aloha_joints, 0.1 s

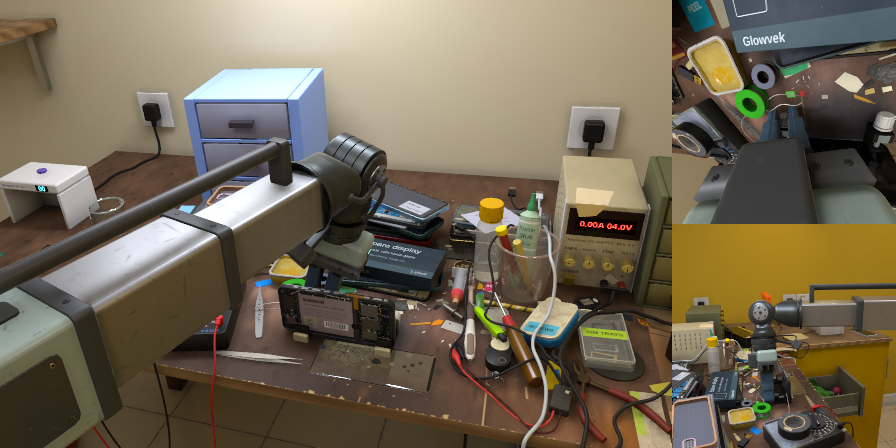R joints -72 89 118 118 16 -93 -15, 218 702 24, -28 1 -96, 96 -4 -28, 15. Camera 464 88 512, -29 83 -49, 95 29 -6
[-1.255, 1.548, 0.118, 0.118, 0.272, -1.626, -0.269, 0.16]

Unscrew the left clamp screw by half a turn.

[-1.225, 1.537, 0.121, 0.121, 0.372, -1.651, -0.296, 0.27]
